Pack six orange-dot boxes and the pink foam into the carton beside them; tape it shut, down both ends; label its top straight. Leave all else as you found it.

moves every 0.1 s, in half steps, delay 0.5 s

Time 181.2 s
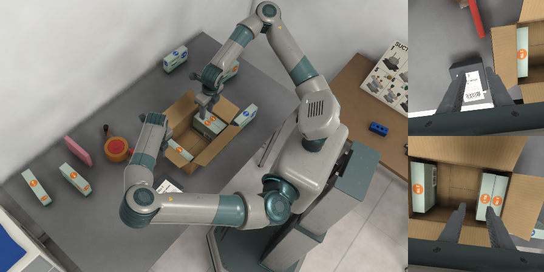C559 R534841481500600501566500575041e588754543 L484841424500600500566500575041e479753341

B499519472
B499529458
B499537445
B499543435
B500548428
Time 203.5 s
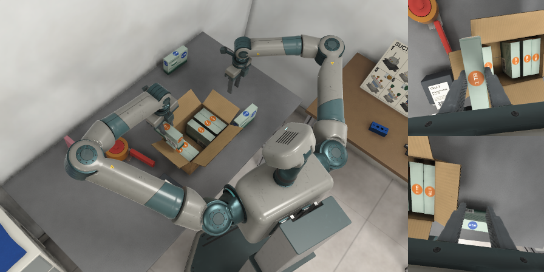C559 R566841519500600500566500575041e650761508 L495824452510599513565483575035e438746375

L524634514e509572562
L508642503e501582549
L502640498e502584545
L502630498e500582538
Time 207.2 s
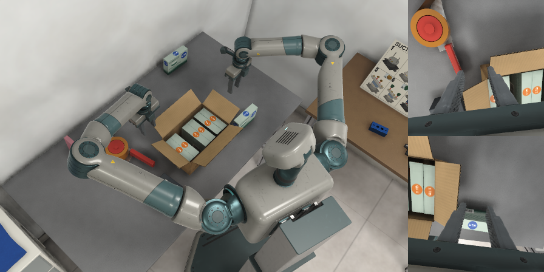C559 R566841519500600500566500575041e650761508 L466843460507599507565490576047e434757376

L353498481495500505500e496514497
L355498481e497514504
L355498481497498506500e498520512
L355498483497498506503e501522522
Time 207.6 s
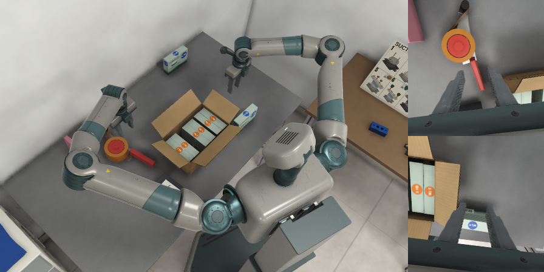C559 R566841519500600500566500575041e650761508 L446843457505600506564492576047e432760370

L357504483497498506500e503524535
L365518482497500506500e506526545
L399554487495500505500
L437586491495500507500
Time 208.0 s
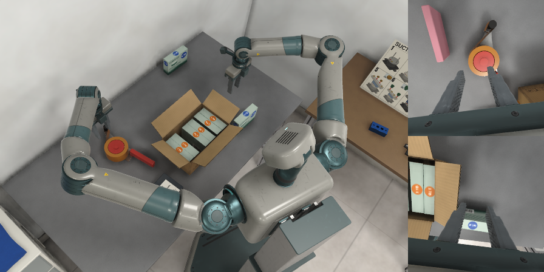C559 R566841519500600500566500575041e650761508 L422843454504600504565495576047e431762368

L470578496
L490548499
L500516500
hold
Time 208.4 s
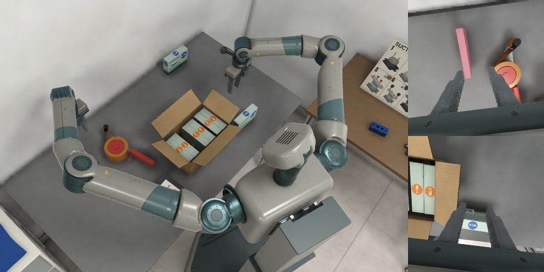C559 R566841519500600500566500575041e650761508 L397846451503600502564497577050e431767372

hold
hold
L500530498
L500560498
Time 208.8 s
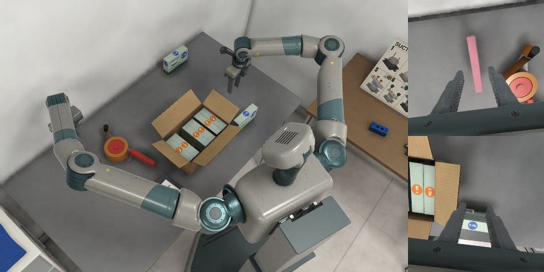C559 R566841519500600500566500575041e650761508 L393856451500600500564500577050e431772375

L501582496
L502578498
L502556498502500500500e504526517
Le502516512
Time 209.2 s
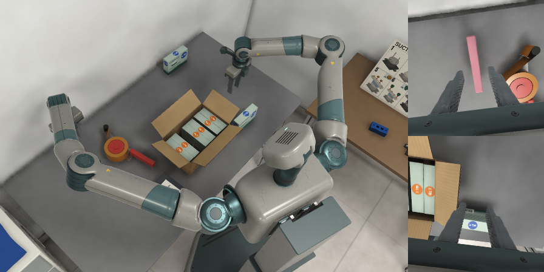C559 R566841519500600500566500575041e650761508 L393857451500600500564500577050e431773375

hold
hold
hold
L502498498500500500460
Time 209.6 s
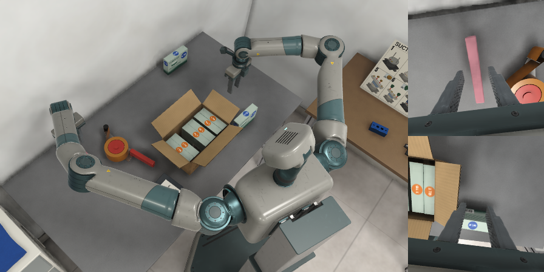C559 R566841519500600500566500575041e650761508 L393869451500600500564500577050e431778376

L502498498500500500460
L504496499500500500460
hold
L502490498
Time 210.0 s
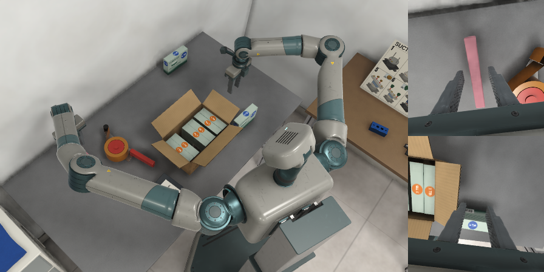C559 R566841518500600500566500575041e650761508 L393871451500600501564500577050e431779377

L502452498
L502406498
L504368501e505442495
L504352499e508432497
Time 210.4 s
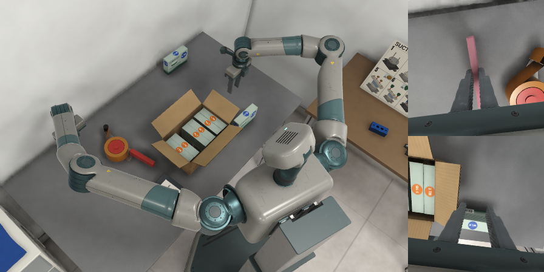C559 R566841519500600500566500575041e650761508 L393871451500600500564500577010e431780377

L510348497e510432499
L519350497e512432498
L543360498500502498500e510438489
L567372498e511436481
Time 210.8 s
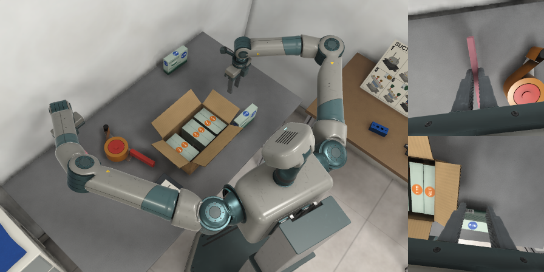C559 R566841519500600500566500575041e650761508 L393861451500600501564499577010e431775375

L598398496
L620424493
L637454492500500498500
L647474493
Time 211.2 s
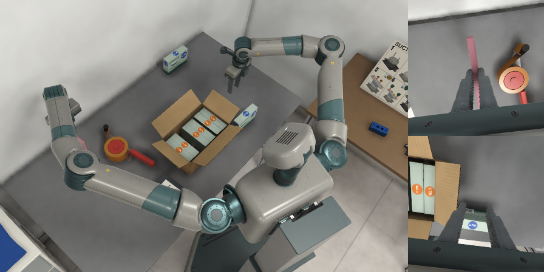C559 R566841519500600500566500575041e650761508 L394840451500600501564499577010e431766373

L651490492e503482482
L653496492e505480493
L653498492e508478503
L654498494e510478512
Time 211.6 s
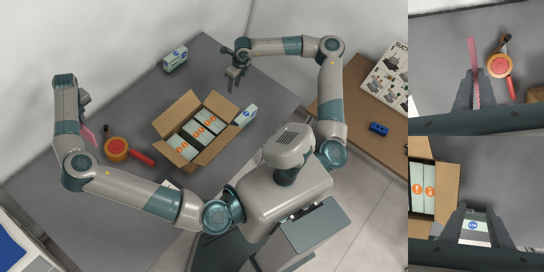C559 R566841519500600500566500575041e650761508 L409824450500600501565499576010e432756367

L654498494501502496500e511478520
L654500494e514476528
L655500492e517474537
L655500492e522472546
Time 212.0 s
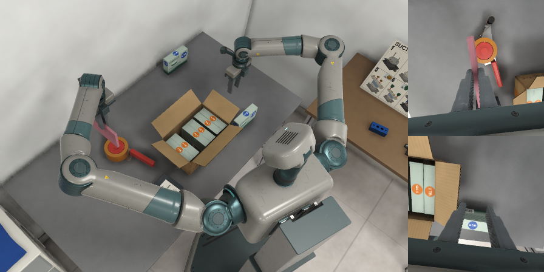C559 R566841519500600500566500575041e650761508 L435822449500600502565499576010e433752363

L655500492e526470554
L654500494e531468561
L652500494e535466566
L645500493e537468568
